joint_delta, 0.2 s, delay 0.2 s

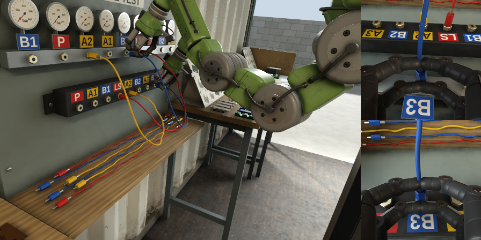R joints -3 14 51 68 132 129 46, 665 -172 209, 50 0 -87, 0 100 1, 0, tips 18 -6 129, 18 6 129, -18 5 131, -18 -5 131. L joints -21 38 53 48 116 142 51, 671 4 350, 51 -5 -86, 1 100 -5, 0, tips 18 6 130, 18 -7 130, -18 -5 131, -18 5 131. Torso joints 662. Base. Camera 175 708 452, 37 -86 -36, -90 -43 10

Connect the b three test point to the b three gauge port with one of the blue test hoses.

R500505495497503493504500t500512492i500480487m500479484r500520485 L501511487497507492506500t500494496i500510494m500511493r500489493
